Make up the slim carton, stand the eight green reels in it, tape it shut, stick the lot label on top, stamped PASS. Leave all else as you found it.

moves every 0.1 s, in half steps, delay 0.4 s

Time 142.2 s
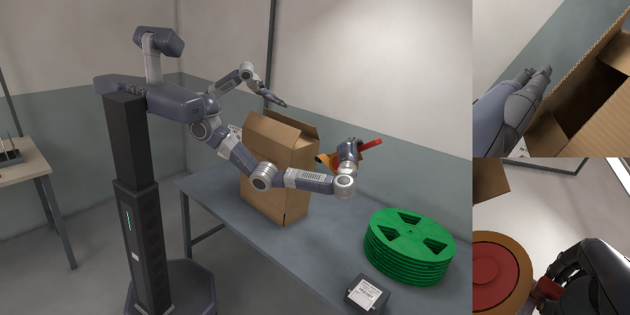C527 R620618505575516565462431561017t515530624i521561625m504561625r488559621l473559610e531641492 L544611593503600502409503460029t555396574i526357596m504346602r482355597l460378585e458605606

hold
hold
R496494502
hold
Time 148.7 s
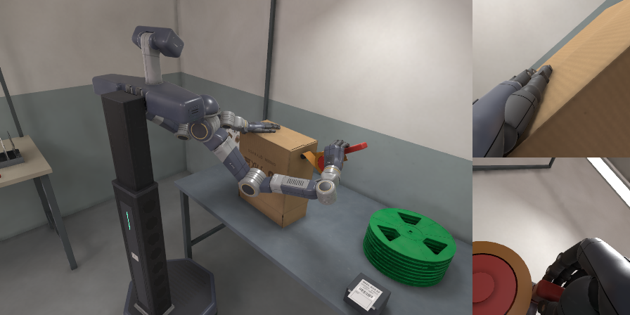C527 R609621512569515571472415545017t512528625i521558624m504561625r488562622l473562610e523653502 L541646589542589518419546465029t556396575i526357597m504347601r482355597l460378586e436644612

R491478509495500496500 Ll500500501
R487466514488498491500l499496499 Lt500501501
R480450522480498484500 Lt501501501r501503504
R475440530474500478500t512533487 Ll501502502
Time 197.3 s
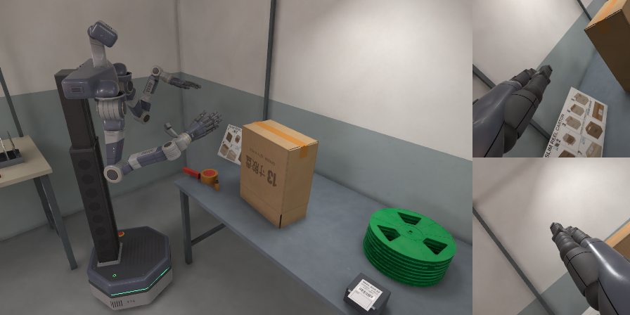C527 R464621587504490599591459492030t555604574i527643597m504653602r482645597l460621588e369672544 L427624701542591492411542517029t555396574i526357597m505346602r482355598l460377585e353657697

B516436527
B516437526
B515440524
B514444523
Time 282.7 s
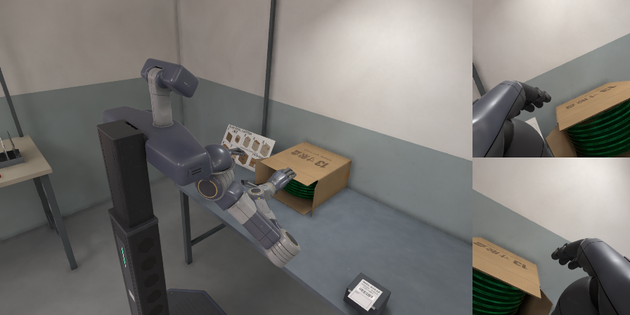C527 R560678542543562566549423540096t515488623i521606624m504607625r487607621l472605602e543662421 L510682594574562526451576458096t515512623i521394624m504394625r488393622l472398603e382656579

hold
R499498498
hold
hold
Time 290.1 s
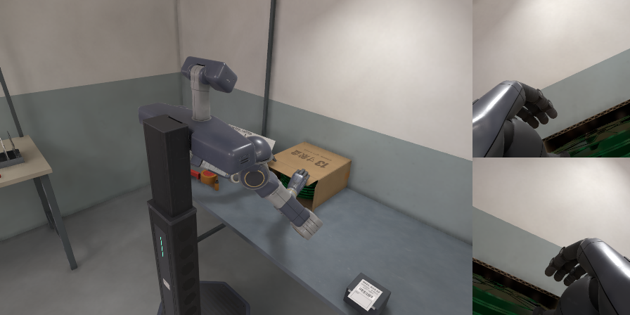C527 R592695582545536582528407525041t515518624i521573625m504575625r488576622l473578609e572671463 L560695617585536538472593474044t515484624i521425625m504425625r488424622l472422609e439670592

Rt500504500i500495500m500495500r500495500l500496500 Lt500495500i500504500m500505500r500505500l501505500
Rt500504500i500495500m500495500r500495500l500496500 Lt500495500i500504500m500505500r500505500l501505500
Rt500505500i500495500m500495500r500495500l500495500 Lt500495500i500504500m500505500r500505500l500505500
Rt500505500i500495500m500495500r500495500l500495500 Lt500495500i500505500m500505500r500505500l500505500
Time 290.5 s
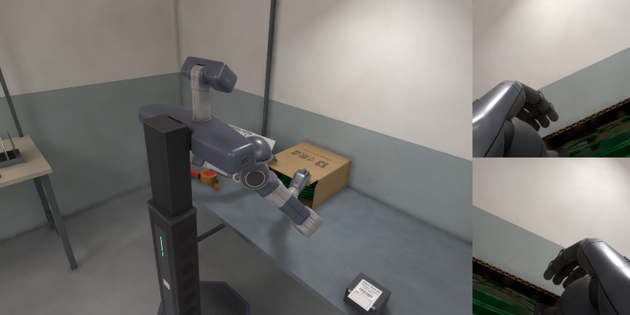C527 R593695583545536582528407525032t515522624i521568625m504569625r488570622l473574609e572671464 L561695618585536538472593474034t515479625i521431625m504431625r488430622l472427609e439670592

Rt500505500i500495500m500495500r500495500l500495500 Lt500495500i500505500m500505500r500505500l500506500
Rt500505500i500494500m500495500r500495500l500494500 Lt500495500i500505500m500505500r500505500l500506500
Rt500505500i500494500m500495500r500495500l500494500 Lt500495500i500505500m500505500r500505500l500506500
Rt500505500i500494500m500495500r500495500l500494500 Lt500495500i500505500m500505500r500505500l500506500
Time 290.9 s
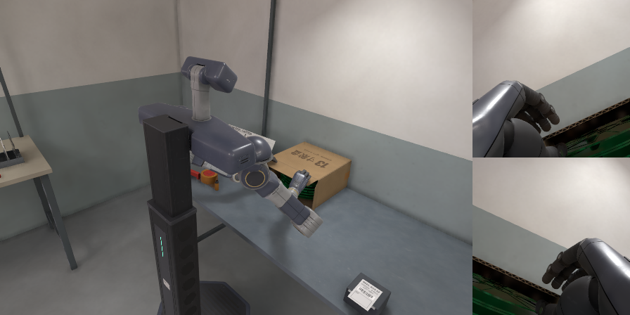C527 R593696583545536582528407525019t515528624i521561626m504562625r488563622l472568609e572671464 L561695618585536538472593474021t515473625i521436625m504438625r488437622l472434610e440670592

Rt500505500i500495500m500494500r500495500l500494500 Lt500495500i500505500m500501500r500505500l500506500
Rt500506498i500496498m500498499r500498499l500491500 Lt500499500i500505500r500500499l500505500
R499500498t502517493i499490495m500495496r500496498 Li500505500
Rt503527488i498485493m501492495r501495498 Lt501488496i500505498m500506498r500504498l501503500
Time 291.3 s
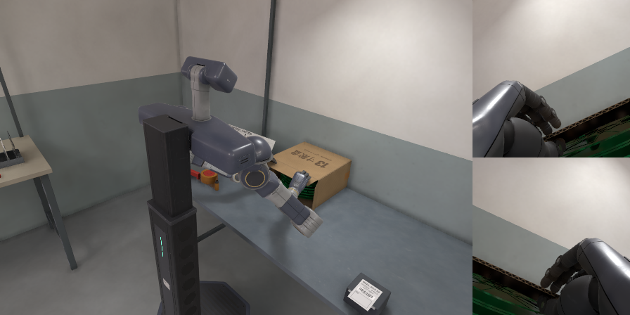C527 R593695583545536582528407525007t515534624i521555626m504557626r488557622l472560609e572671464 L561695618585536538472593474009t515467625i521442625m504443626r488443622l472441610e440670592

Rt503527487i498484492m501491495r501495498l501497499 Lt502476491i499510495m501509497r500503499
R498500496500500500500i499483493r501495498 Lt503470486i499515492m501511495r500504499l501503499
Rt504526488i501483492m500491496l502497499 Lr501505498l501504499
Lt503473487i498515493m500512494
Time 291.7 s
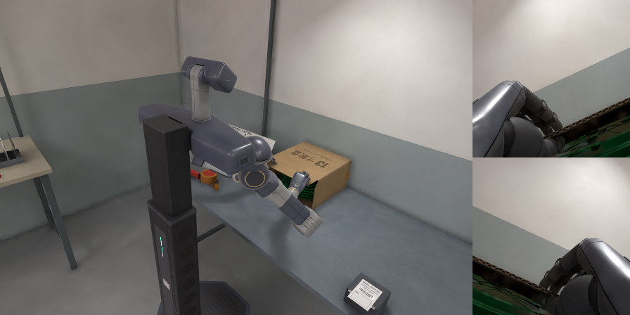C527 R593695583546536582528407525001t515538623i521552625m504555625r487556622l472552610e572671464 L561695618585536538473593475005t515465625i521446626m504443626r488443621l472446610e440670592

Rl502497499
hold
R498500496497502504500 L496500497496500502500
R495496496496502505500 L495496496496500505500
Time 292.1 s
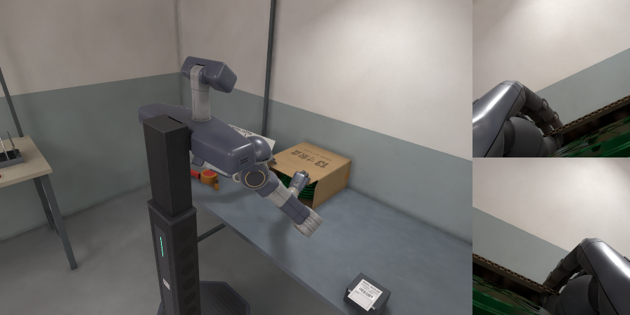C527 R593695583546535582527407525000t515538623i519552625m504555625r488555622l471552610e572671464 L561695618585535539473593475000t516461623i523448625m504445626r488444621l472448610e440670592

R492488490493500508500 L493488495492500507500
R490478485492500511500 L488478491489500509500
R485464481489500513500 L483464482486498512500
R482452476488500516500i499485493m501494497l500498499 L480454477484498513500
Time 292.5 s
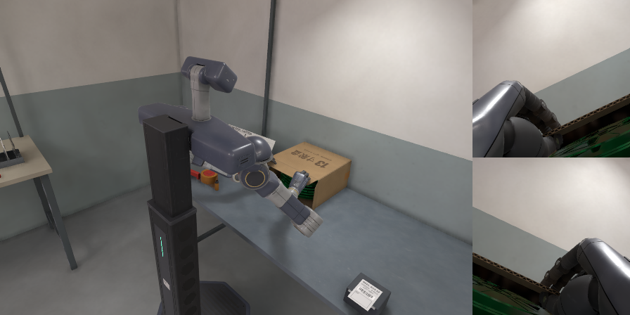C527 R593695583546535581527407525000t515538623i521552625m504554625r488555622l472552610e572671464 L561695618585535538472593476000t515461623i520447625m503444626r488445621l472448610e440670593

R479440470486500517500e505488459 L476442472484498513500m502509495r500502500
R477436467485500518500e512480464 L473436472484498516500e463500486
R476434465485500518500e520470471 L472434470482498517500e473472517
R477436467485500518500e531460481 L472436470482498517500e484440550
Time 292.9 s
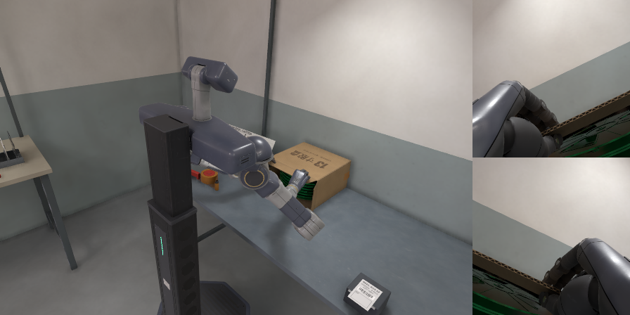C527 R591691580543546578535412532000t516538623i521551625m504553625r488553621l472551609e572670455 L559691615581546535464588468000t515461624i519448625m503447625r488446621l472448610e431670591

R477438467483500519500e537450489 L473440472482498517500e495420565
R475440468483500519500e539442497 L473442472482498517500e501412564
R475440468484500516500e538438499 L472442470484498516500e505410554
R474442466485500515500e538436502 L471442468484498516500
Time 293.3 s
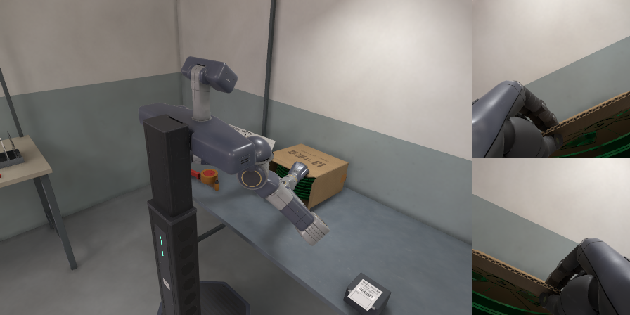C527 R586678574535559572545422542000t515538623i517551624m504552624r488553621l471551609e576664449 L553678609575559529454578458000t515461624i519448624m504447625r488446622l472448610e424664594

R474442466486500517500e534436504 L471442468484498516500
R476442465485500518500e530434504 L471442468484498516500
R476442465484500516500e525436504 L474442469484498516500
R474442466485500515500t503527487i502484492r500498499l500499500e521434509 L474444469485498515500
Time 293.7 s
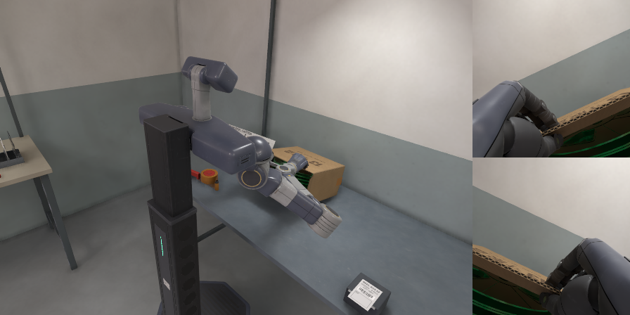C527 R580667567526572564554434552000t515538623i517551624m504553624r488553621l471551609e584652448 L548667602567571522445566449000t515461624i519448624m504447625r488446622l472448610e425645605

R474444466485502515500e522436506 L472444470485498515500
R475446468487502514500i501485493e516442507 L472446470485498515500
R474450469487500514500i498489495e513444502 L472450470486498512500
R474452469489498513500e508450498 L474452469488498511500
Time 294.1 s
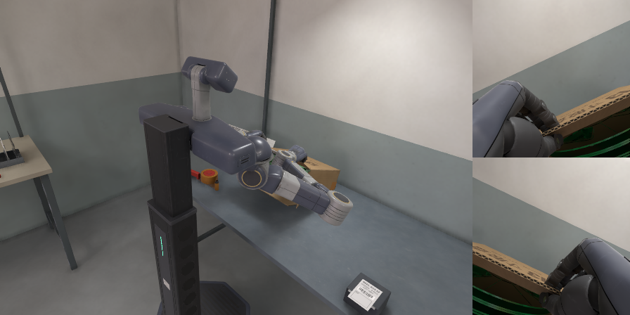C527 R575655560517581556561447559000t515538623i517551625m504553625r488553621l471550609e590638448 L542655595557581513438553442000t515461624i519448624m504447625r488446622l472448610e427627611

R475452468489500513500e506456499 L474454469488498511500i500513494m500508496r500503499l501503498
R477452467489500513500e503458501 L474454469488498511500
R476456470491500512500i498487494e503460501 L475456471488498511500e508478498
R478460473490500510500e501466502 L477460474490498510500e514500504
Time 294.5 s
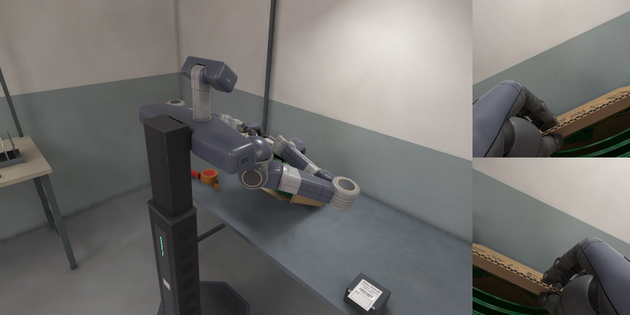C527 R569645554508588547566460564000t516538623i522551625m504552624r488553621l472551609e592626449 L536645588548587505433540437000t515461624i519448624m504447625r488446622l472448610e427612611

R482466476491500509500e501472502 L479468478491498509500e518514508
R483472477493502508500t502526488i501485493l501498499e500480500 L480474481493498508500e523516508
R486474478494502506500e502482499 L483474482492498507500
R487474480494500506500e500482500 L483474482494498506500
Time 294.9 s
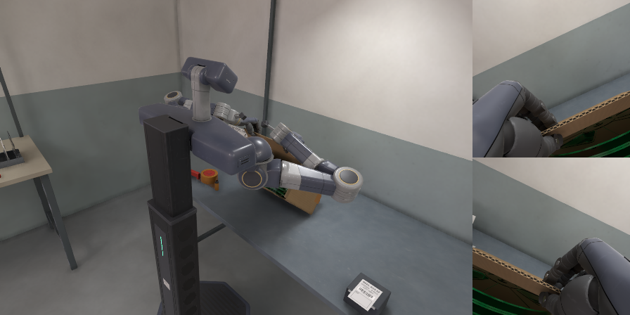C527 R564636547500591540569471567000t515538623i519551625m504553625r488553621l471551610e593618449 L531636581540592498431529434000t515461624i518448624m504447625r487446622l471449609e428606611

R486476483495500507500t501527487i495491496m500496498e500486500 L485476481496498505500e515492503
R487478484496500505500i494493497r500499500 L487478484496498505500e516500505
R491484489497500504500i495491496
Rt502528488i497485494m500495498l503497499 L497490499498498501500
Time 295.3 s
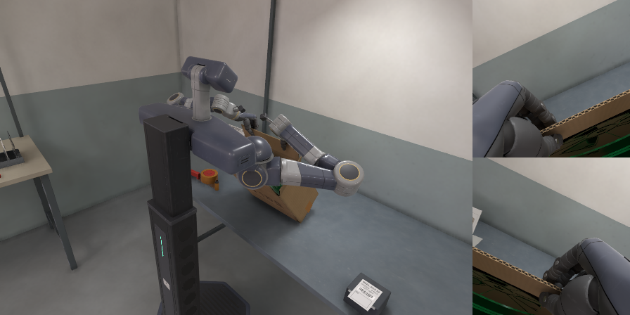C527 R560632543495593536570477568000t516538624i525550625m504552624r488553621l472550609e593614449 L527632578535593493429522433000t515461624i518448624m504447625r487446622l471449609e431608612

R505496502498502501500r500498499 L502494504498498501500
R510500506498502501500t503527488i498483493 L505498509498498501500
R511502508498500501500t504528487i501482492 L509500511499498503500
R511500508496500502500i500483492 L509500511499498503500
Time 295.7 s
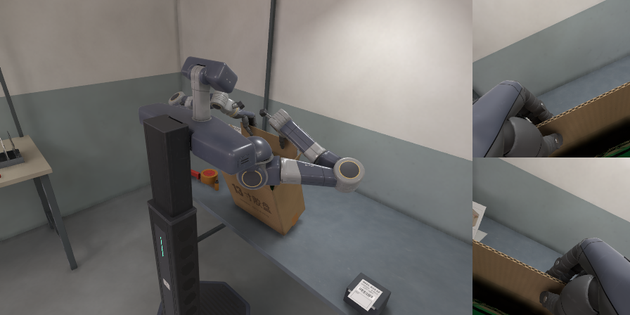C527 R558629540491594533570483569000t515539623i522552625m504552624r487552621l471551609e593612449 L525629575532594490429517432000t515461624i518448624m504448625r487447621l471448609e433607612

R506502503i497486494 L504500507498500501500
R502502499498502501500 L499500503498500501500
L498500501
Li502514493m501506497l500503499
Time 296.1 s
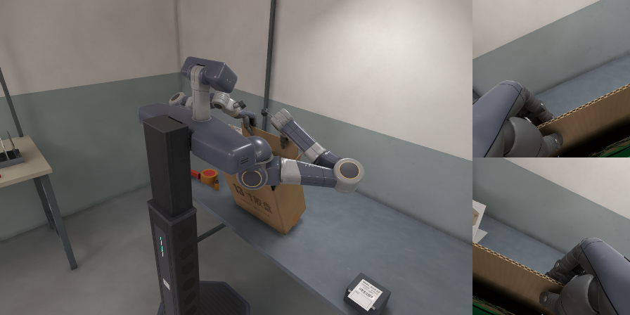C527 R560630542490594532571484569000t515538624i523550626m504552625r487552620l472550609e593613450 L526630576531595489429515432000t515461624i518448624m504448625r487447621l471448609e434608612

hold
Li500512495
Li495506498
R499500498 L499498498
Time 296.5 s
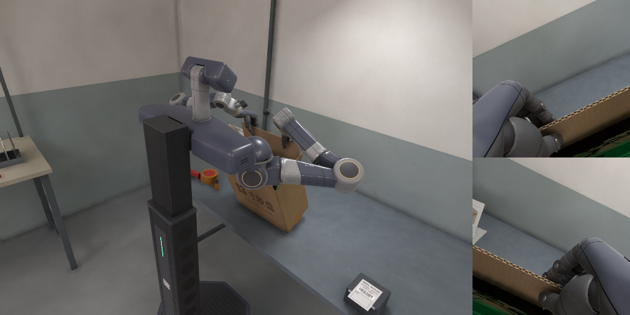C527 R561630543490595531571485569000t516538624i525550626m504552625r487552620l473550609e593613450 L527630577530595488428514432000t515461624i519448624m504448625r487447621l472449609e434609613

R502500504499500503500 L504500503498498501500i497509496
R510502510496500505500i495486493r501499500l500498499 L510502510496498505500i498511494l501503499
R521502521493500508500 L521502522493498508500
R530504529491500509500e502500517 L531504531491498509500
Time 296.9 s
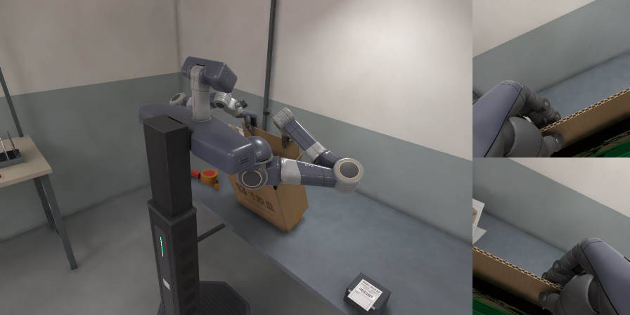C527 R561630543490595530571486569000t516538624i525550626m504552625r487552620l473550609e593613450 L527630577530595488428514432000t515462624i522449625m504448625r487447621l471449609e434609613

R534504536491500509500e503496521 L534504536491498509500
R534504536491500509500 L535506538491498509500
R534506536494500506500 L536508537494498506500
R535508538497500504500 L536508537495498503500
